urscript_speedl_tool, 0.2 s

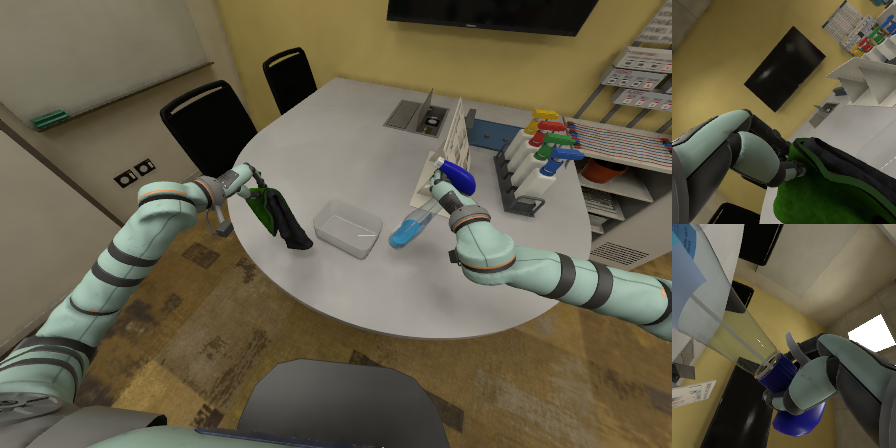R 254 329 387, 52 18 83, -76 -33 55, 23, tips 14 21 104, 18 60 104, 3 53 105. L -178 359 402, 29 82 50, -42 57 -71, 4, tips 17 -22 105, 18 -40 105, 3 -37 105. Base. Head 5 46. Camera 657, -1 78 63, 100 1 0

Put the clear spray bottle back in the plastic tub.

speedl(in_tool([0.000, 0.000, 0.000, 0.00, 0.00, 0.00]), a=5) # right
rq_move(231) # right
set_thumb([0.000, 0.000, 0.000]) # right
set_index([0.000, 0.000, 0.000]) # right
set_middle([0.000, 0.000, 0.000]) # right
speedl(in_tool([0.000, 0.000, 0.000, 0.00, 0.00, 0.00]), a=5) # left
rq_move(254) # left
set_thumb([0.000, 0.000, 0.000]) # left
set_index([0.000, 0.000, 0.000]) # left
set_middle([0.000, 0.000, 0.000]) # left
set_base([0.063, -0.012, -0.16])
set_head([0.00, 0.00])
